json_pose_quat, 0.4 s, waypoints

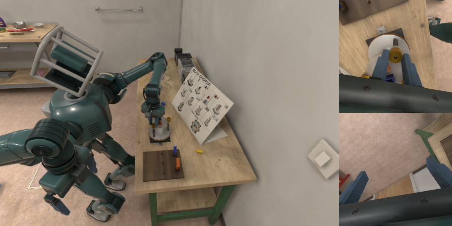R 317 -361 333, 0 0 -100, 0 100 0, 110. L 345 120 140, -1 -1 -100, -99 14 0, 25. Base. Camera 606 -522 820, -20 73 -66, 96 29 3
{"right": {"position": [0.317, -0.361, 0.333], "rotation": [0.000, 0.000, -1.000, 0.000], "gripper": 0.110}, "left": {"position": [0.345, 0.120, 0.140], "rotation": [0.004, 0.655, -0.756, 0.000], "gripper": 0.025}, "base": [0.000, 0.000, 0.000]}

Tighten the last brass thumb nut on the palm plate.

{"left": {"position": [0.345, 0.120, 0.141], "rotation": [0.003, 0.214, -0.977, 0.003], "gripper": 0.014}}
